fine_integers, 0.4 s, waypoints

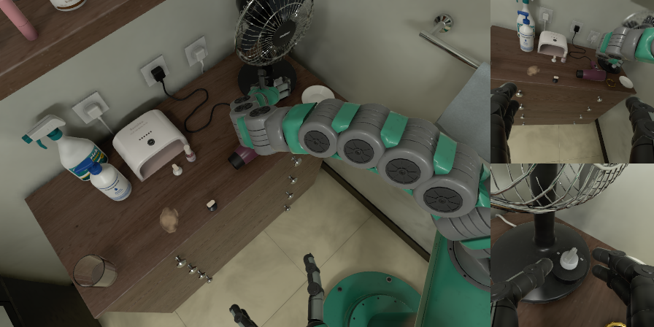R 740 -470 92, 4 -87 -48, -96 -17 22, 48, tips 0 -33 146, 12 32 147, -12 32 147. L 500 109 329, 66 -56 -50, -50 -82 26, 126, tips 0 75 145, 12 -74 147, -12 -74 147. Camera 497 150 903, 23 -37 -90, -90 -42 -6
74007,-47047,9213,17618,-12885,8111,4752,0,-3286,14592,1151,3176,14663,-1151,3176,14664,50003,10885,32918,23178,-4638,11978,12610,0,7514,14544,1151,-7409,14653,-1152,-7409,14653

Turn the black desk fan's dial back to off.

74437,-50734,5630,16984,-12622,8402,4289,0,-3094,14569,1152,2926,14663,-1151,2926,14663,50007,10885,32914,23178,-4638,11977,12610,0,7514,14544,1152,-7409,14653,-1151,-7409,14653
